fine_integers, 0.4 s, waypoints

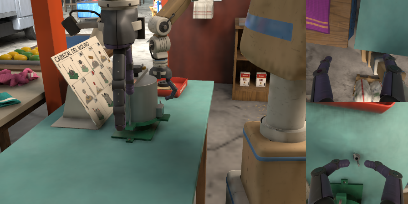R 345 -466 29, 0 0 -100, -98 19 0, 33, tips 0 -25 130, 0 25 130. L 392 338 329, 0 0 -100, 0 -100 0, 126, tips 0 75 146, 0 -74 147. Base. Camera 327 846 522, 4 -93 -36, -100 -3 -3
34536,-46587,2854,19955,-24259,-4,3293,0,-2501,12978,0,2453,13039,39203,33796,32869,31410,12,-28,12610,0,7456,14602,0,-7404,14655,0,0,0

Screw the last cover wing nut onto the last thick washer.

34533,-46296,-284,19957,-24262,-10,3303,0,-2496,12978,0,2456,13030,39226,33803,32860,31408,12,-25,12610,0,7456,14601,0,-7404,14656,3,2,3
